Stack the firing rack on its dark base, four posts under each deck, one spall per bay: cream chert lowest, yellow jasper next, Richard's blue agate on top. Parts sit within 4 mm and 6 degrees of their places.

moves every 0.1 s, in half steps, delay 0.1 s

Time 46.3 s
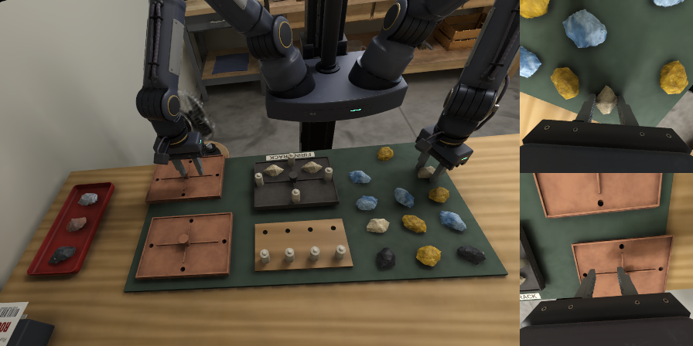C550 R439641369500600500400500498039e455528423 L600656368500600500462500592039e622531404

L492464500500498500500
L470448496498486500500
L450442493500470500500
L432440491500452500500
L421442489500436500500
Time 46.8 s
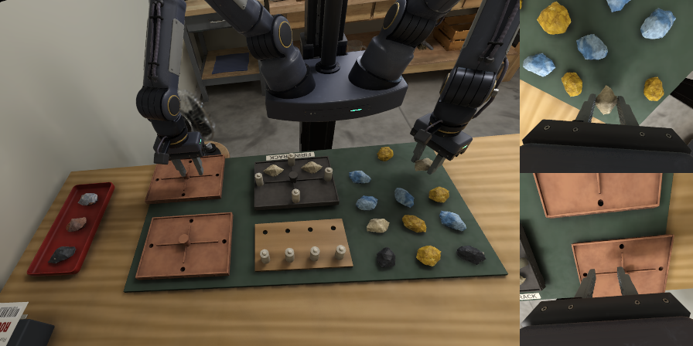C550 R439641369500600500400500498039e455528423 L592644366500600500448500585039e619526409

L415448486500422500500
L413452486500412500500
L413456488500408500500
L411458487500404502500
L409464485500404502500
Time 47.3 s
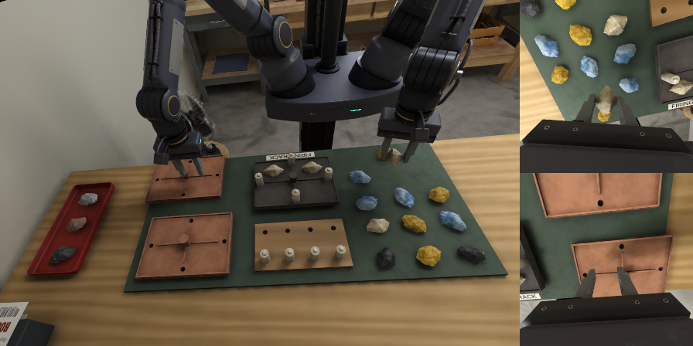C550 R439641369500600500400500498039e455528423 L568631363501600500403501524039e603522412

L407470485498404500500
L407478485498406500500
L407486485500406502500
L403498484500404502500
L407514487498406500500
